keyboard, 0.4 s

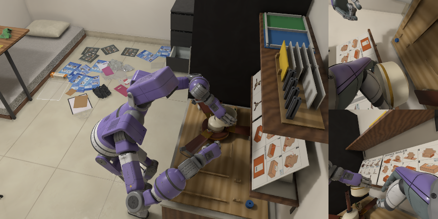R 219 1012 771, 22 57 79, 89 -44 8, 11, tips 15 28 124, 15 65 125, 7 44 74, -10 40 66. L 338 1044 999, 75 58 32, -28 -16 95, 96, tips 15 15 121, 21 -110 121, 3 -102 125, -12 -103 122. Base. Camera 2181, -1 71 71, 100 1 0

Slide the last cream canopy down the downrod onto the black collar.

L> a5 r33 w63 k3 e8 l1 x5
